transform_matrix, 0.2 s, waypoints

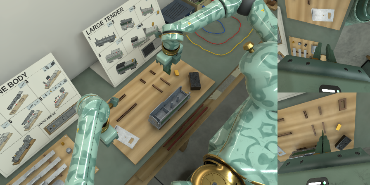R 501 -97 128, 7 -3 -100, 2 -100 3, 1. L 420 316 179, 0 0 -100, -100 -1 0, 16. Base. Camera 88 438 948, 42 -36 -83, -71 -71 -4
right matrix: 0.997 0.018 0.072 0.501 0.020 -0.999 -0.028 -0.097 0.071 0.030 -0.997 0.128; gripper: 0.001
left matrix: 0.013 -1.000 0.000 0.420 -1.000 -0.013 -0.005 0.316 0.005 0.000 -1.000 0.179; gripper: 0.016
base: 0.000 0.000 0.000

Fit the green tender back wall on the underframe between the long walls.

right matrix: 0.994 0.016 0.106 0.444 0.021 -0.999 -0.046 -0.094 0.105 0.048 -0.993 0.127; gripper: 0.000
left matrix: 0.013 -1.000 0.001 0.420 -1.000 -0.013 -0.003 0.316 0.003 -0.001 -1.000 0.179
